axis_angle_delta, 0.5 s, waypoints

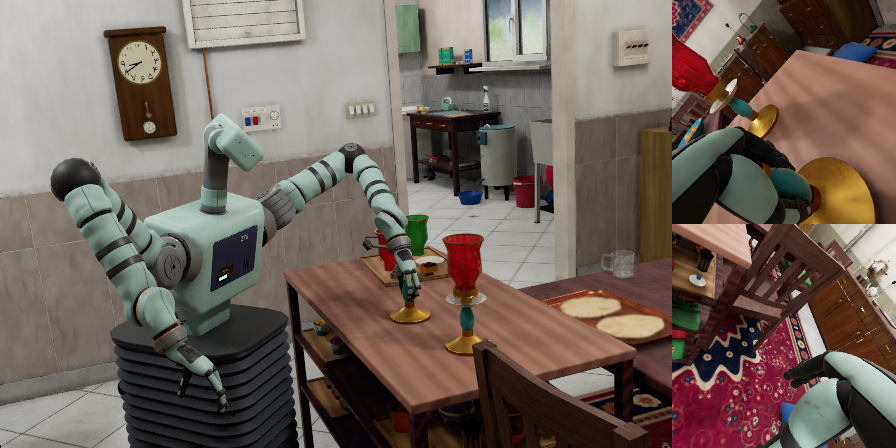R 352 -437 83, -9 2 -100, 100 1 -9, 81, tips 13 -10 103, 18 89 104, 3 90 105. L 486 254 69, 0 0 -100, -76 65 0, 26, tips 14 -20 104, 18 -58 105, 3 -59 104. Base. Camera 1194 -1358 683, -48 85 -23, 88 47 -9

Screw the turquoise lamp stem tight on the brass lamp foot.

right position: 0.1 0.0 0.0; rotation: -0.03 -0.83 0.56 0.8
left position: 0.1 0.4 0.1; rotation: 0.00 0.00 1.00 27.8; gripper: 3.5; thumb: 0.0 0.6 0.0; index: 0.0 -0.5 0.0; middle: 0.0 -0.4 0.0
base: 0.0 0.0 0.0
